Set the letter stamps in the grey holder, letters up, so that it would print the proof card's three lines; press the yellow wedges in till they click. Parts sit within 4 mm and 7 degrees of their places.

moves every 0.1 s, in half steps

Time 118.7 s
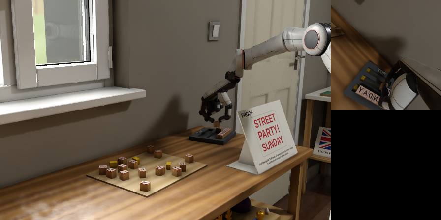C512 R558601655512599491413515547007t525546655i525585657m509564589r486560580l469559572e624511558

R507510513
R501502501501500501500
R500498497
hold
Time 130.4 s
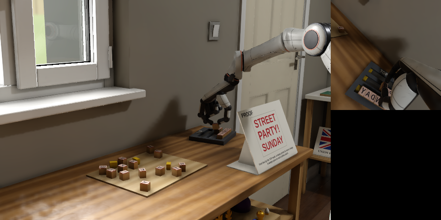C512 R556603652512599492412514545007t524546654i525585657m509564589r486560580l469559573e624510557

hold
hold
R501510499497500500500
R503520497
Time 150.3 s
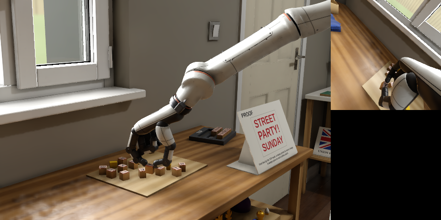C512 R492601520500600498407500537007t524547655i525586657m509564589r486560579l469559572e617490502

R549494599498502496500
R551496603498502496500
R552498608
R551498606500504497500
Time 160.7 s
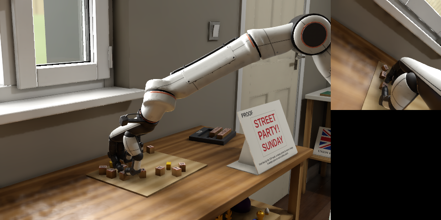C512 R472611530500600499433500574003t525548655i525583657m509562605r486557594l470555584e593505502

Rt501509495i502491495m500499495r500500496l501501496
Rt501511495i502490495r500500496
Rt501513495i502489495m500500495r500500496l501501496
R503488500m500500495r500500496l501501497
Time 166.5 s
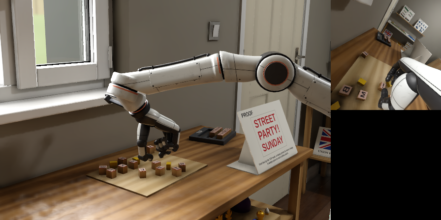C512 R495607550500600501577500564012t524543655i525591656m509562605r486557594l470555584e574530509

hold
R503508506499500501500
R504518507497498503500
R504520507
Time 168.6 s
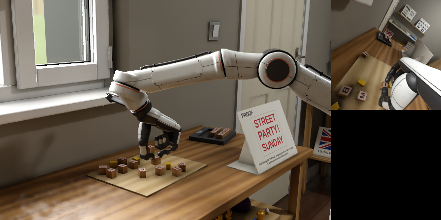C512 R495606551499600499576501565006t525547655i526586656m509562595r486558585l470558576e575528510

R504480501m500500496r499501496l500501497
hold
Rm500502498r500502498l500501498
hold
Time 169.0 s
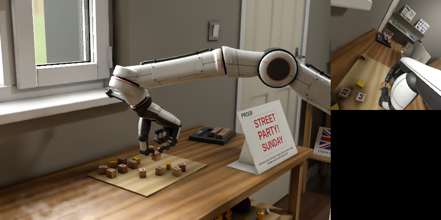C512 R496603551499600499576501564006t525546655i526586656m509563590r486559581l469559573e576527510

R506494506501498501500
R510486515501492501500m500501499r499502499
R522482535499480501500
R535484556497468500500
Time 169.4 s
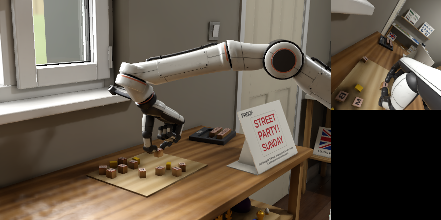C512 R499601556498600499569502572007t525546655i526586656m509564589r485561580l469559572e579522511

R550488575497458503500
R559492589497448503500
R562494595497442503500
R560494590497440503500
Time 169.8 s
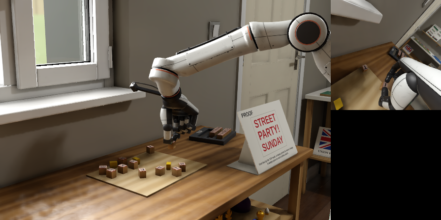C512 R511600576498600495535505594007t525546655i526586656m509564589r485561580l469559572e596504515

R557496588497440503500
R556496586497440503500
R555496585497442503500
R555496585497440503500
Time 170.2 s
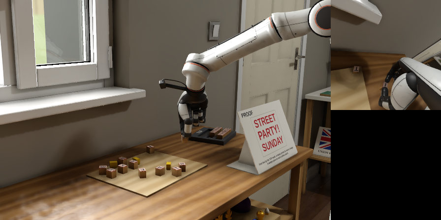C512 R522600594500600491490509599007t525546655i526586656m509564589r485561580l469559572e612494519

R550498581499444501500
R544496572499452501500
R540496563499458501500
R538496561499460501500
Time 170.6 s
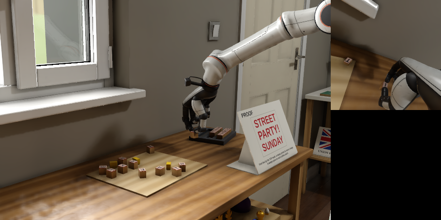C512 R532600609504599490454511588007t525546655i526586656m509564589r485561580l469559572e620493525

R537498560499462501500
R535498558499464501500
R537498560499464501500
R538498561499464501500
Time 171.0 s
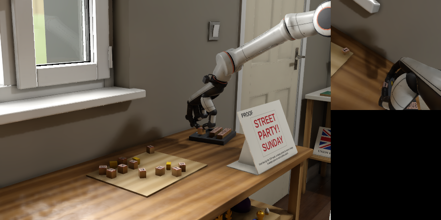C512 R540600622508599490431512571007t525546655i526586656m509564589r485561580l469559572e622495533

R538500561497464500500
R537502560497464500500
R537504560497466500500
R534508551497472500500
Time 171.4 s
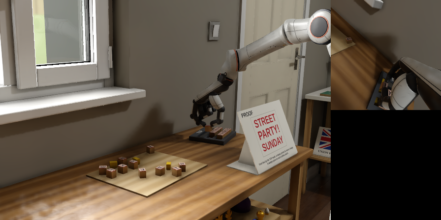C512 R548601636511599491415514550007t525546655i526586656m509564589r485561580l469559572e623500544

R521512531500484500500
R512512514500492500500
hold
hold
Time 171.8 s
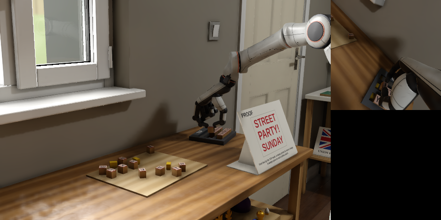C512 R550603639512599491412515545007t525546655i526586656m509564589r485561580l469559572e623504549

R499498499
hold
R500502497
R503512494
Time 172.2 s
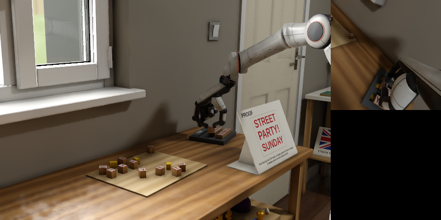C512 R550604639512599491412514545007t525546655i526586656m509564589r485561580l469559572e623504549

R503520494500502503500
R503518497
R501510501500500500500
R496506502
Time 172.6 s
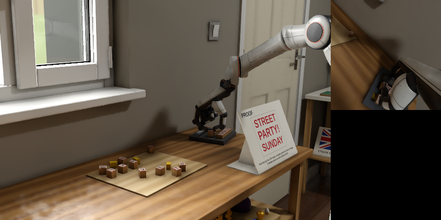C512 R550608639511599491412514546007t525546655i526586656m509564589r485561580l469559572e623504549

R496504502501500501500
R501502499505500510500t502512494
R507502498507500515500
R510504498507500515500
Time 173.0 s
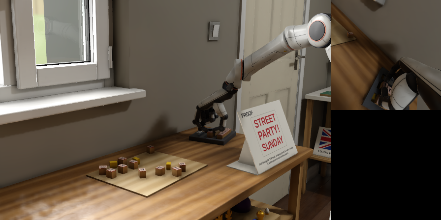C512 R550609639504600494411506546007t525546655i526585656m509564589r485561580l469559572e624503549

R510502501506500511500
hold
hold
hold
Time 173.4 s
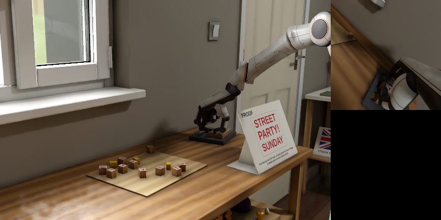C512 R550609640501600496411502546007t526546655i526585656m509564589r485561580l469559572e626502548

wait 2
R501498496
hold
R501498496
hold
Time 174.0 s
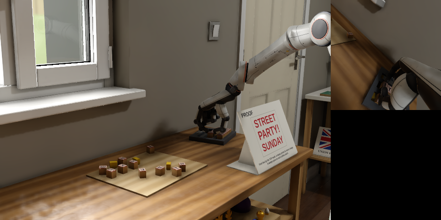C512 R550609639500600496411502546007t526547655i526586656m509564589r485561580l469559572e626502548

hold
Rt501511495i501491496
Rt500504498i500496498
Rt500499500i500501500
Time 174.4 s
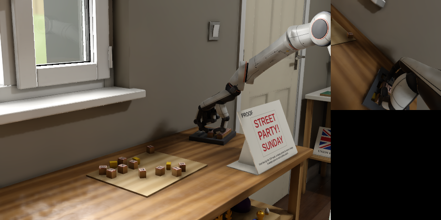C512 R550609639500600496411502546007t525547655i526586656m509564589r485561580l469559572e626502548

R501488496
R498476493501498501500t500498500i500502500
R491468472501494501500t500499500m500499503r500499502l500499502
R480470445500490500500t499499500i499502500m500499508r501496505l501497504
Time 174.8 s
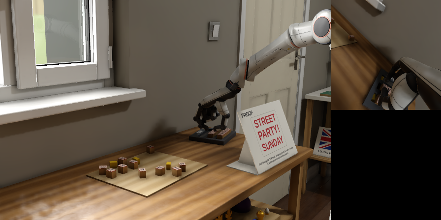C512 R549605637500600497410501544009t525545654i525587656m509564590r485561580l469559573e627500545

R470478419500486500500m500499508r501496506l501497508
R463486399501480499500m500500509r500498508l501499504
R460492388501478499500m499499508l500500502
R460496388500478500500m500498506r500500503l500500502
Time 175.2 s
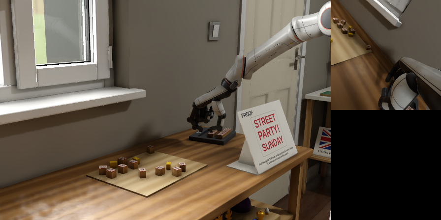C512 R543602619501600498406501534010t525545654i525589657m509563600r486557588l469557579e627494535

R460498385499476501500m500500503r500500503
R459500386499474501500m500501502r500500503l501500502
R459500389499474501500r500500503l501500502
R459498386499474501500r500500502l501500502
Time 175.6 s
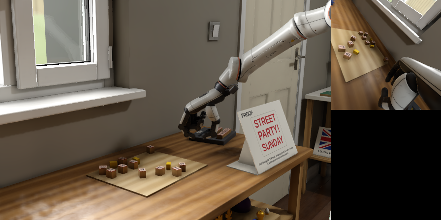C512 R533602595501600500401501516010t525544655i525589657m509562605r486557592l469556581e627490525

R460498388500476500500m500500501l500500502
R459498386497476500500l500500502
R460500388497476500500l500499502
R462502389499478501500l501499501
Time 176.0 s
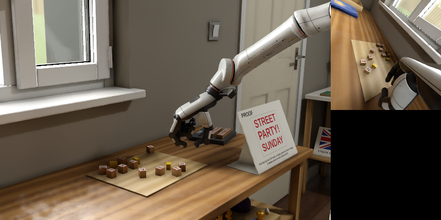C512 R523602567501600501400501495010t525544655i525589657m509562605r486557594l469556584e627488518

R466508405499482501500
R473512424497486503500
R483516454497492503500
R492516479
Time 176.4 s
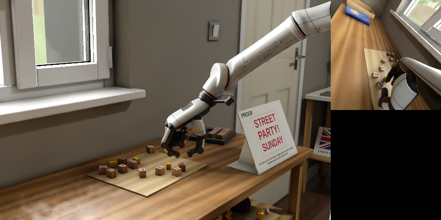C512 R516605550500600501401501484010t525545655i525589657m509562605r486557594l470555585e625488515

R500512494
R503504500499500501500
hold
hold
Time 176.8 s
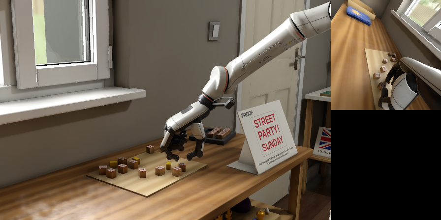C512 R516607549500600500401500484010t525545655i525589657m509562605r486557594l470555585e624488515

hold
hold
R501498501
R500498503
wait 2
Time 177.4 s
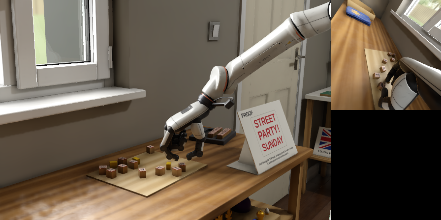C512 R516607550500600500401500484010t525545655i525589657m509562605r486557594l470555585e624489515

R501508496
R500518492
R498520493
R500512497
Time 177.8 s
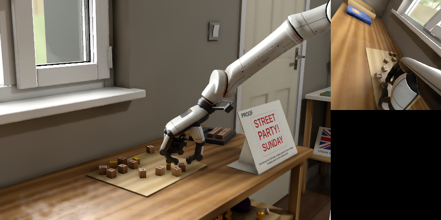C512 R516610549500600500401500484010t525545655i525589657m509562605r486557594l470555585e622489516

R501504499499500501500
R503500500
hold
Rt500503500i500497500
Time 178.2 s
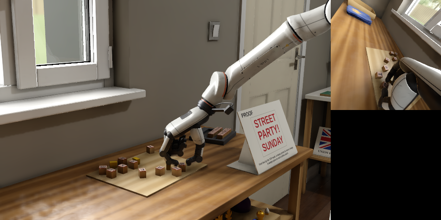C512 R516611549500600500401499484010t525545655i525589657m509562605r486557594l470555585e622489516

Rt500505500i501495500
hold
Rt500503500i501495500
Rt500498500i500495500
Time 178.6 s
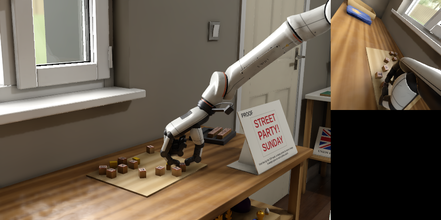C512 R516611549500600499401499484003t525549655i526585657m509562605r486557594l470555585e622489516

Rt500501498i500496498m500500499r500500499l500500499
Rt501507496i501494496m500499495r500500496l500500497
Rt502512494i502491494l501501496
Rm500500495r500500496l501501496
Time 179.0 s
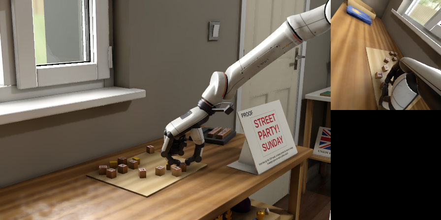C512 R516611549500600500401499484003t525548654i526583656m509561601r486557590l470556582e622489516

R500490500t501513495i502489495m500500495r500500496l501501496
R500482500r500500496
R503484500m500500496r500501496l500501497
Rm500500496r500501496l500501497
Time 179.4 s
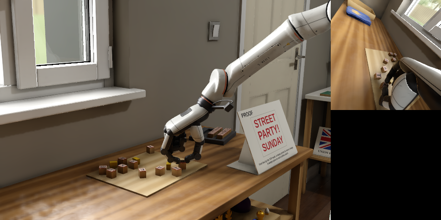C512 R515609549499600500401499484003t524548654i526583657m509561597r486557586l470557578e623489516

hold
Rm500500496r499501496l500501497
hold
R503496506500504500500m500501497r499502498l500501498
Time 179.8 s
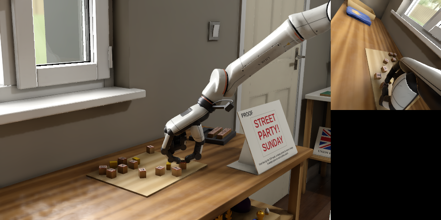C512 R516609549500600500401499484003t524548654i526583657m509562591r486558581l469558574e623489516

R506494511500510500500
R509494520500518500500m500502498r500502499l500501499
R511496527500526500500
R514496532501536499500r500502499
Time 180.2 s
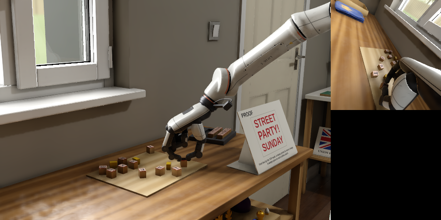C512 R517608553500600499400500498004t524548654i526583657m509564589r486560580l469560573e625488515

R516498535503542500500
R514498535503542500500
R515500534503538500500
R512504528503530500500
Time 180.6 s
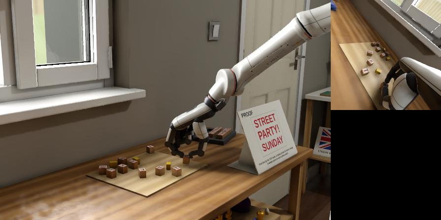C512 R520608560500600499404500528004t524548654i526583657m509564589r486561580l469560572e627487513

R509508522503522500500
R505512513503512500500
R504510504
hold
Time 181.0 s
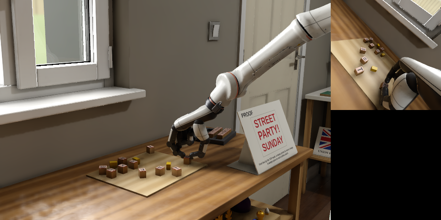C512 R521610564499600499408500539004t524548654i526583657m509564589r486561580l469560572e627487513

R503500500
R501500501501500499500
hold
R501498499
